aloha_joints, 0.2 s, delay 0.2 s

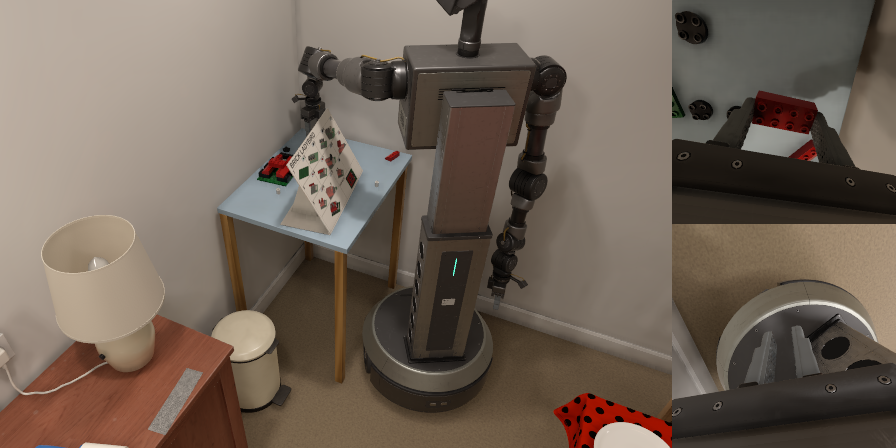R joints -3 7 -123 25 -2 -15 59, -71 -235 451, -16 0 -99, -89 43 15, 20. L joints 79 33 -118 47 -58 15 -20, 609 451 863, 1 0 -100, 75 -66 0, 62. Torso joints 847. Base. Camera -1472 482 2042, 77 -5 -63, -6 -100 0
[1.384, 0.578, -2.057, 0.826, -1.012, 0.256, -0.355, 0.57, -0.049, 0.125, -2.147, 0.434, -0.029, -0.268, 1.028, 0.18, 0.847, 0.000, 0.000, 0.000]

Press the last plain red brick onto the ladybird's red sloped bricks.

[1.408, 0.872, -1.895, 1.200, -1.118, 0.061, 0.251, 0.48, -0.054, 0.117, -2.146, 0.412, -0.029, -0.255, 1.028, 0.18, 0.848, 0.000, 0.000, 0.000]
